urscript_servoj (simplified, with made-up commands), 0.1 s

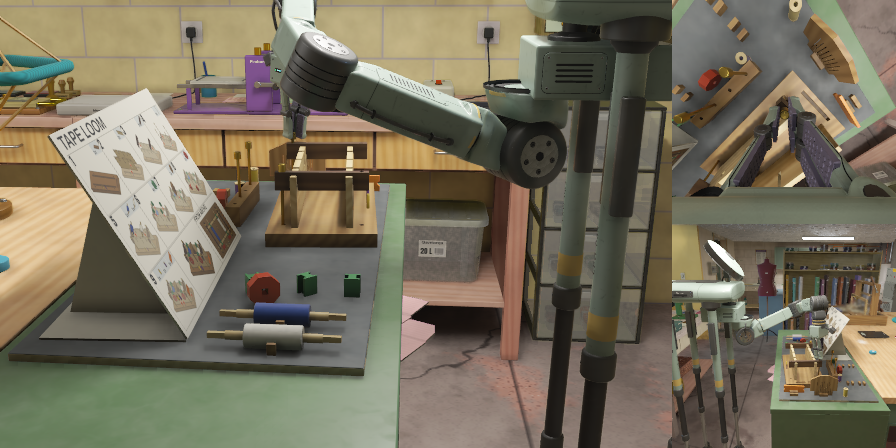R joints -25 110 72 101 70 97 -41, 640 -251 1019, 7 -8 -99, -66 -76 2, 10. Torso joints 618. Base. Camera 400 1306 1306, 9 -95 -29, -100 -10 0
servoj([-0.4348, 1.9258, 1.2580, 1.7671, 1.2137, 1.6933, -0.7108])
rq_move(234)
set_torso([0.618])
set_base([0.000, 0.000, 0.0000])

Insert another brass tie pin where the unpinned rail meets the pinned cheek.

servoj([-0.4377, 1.9154, 1.2697, 1.7811, 1.2234, 1.6808, -0.7153])
rq_move(242)
set_base([0.000, 0.000, -0.0002])
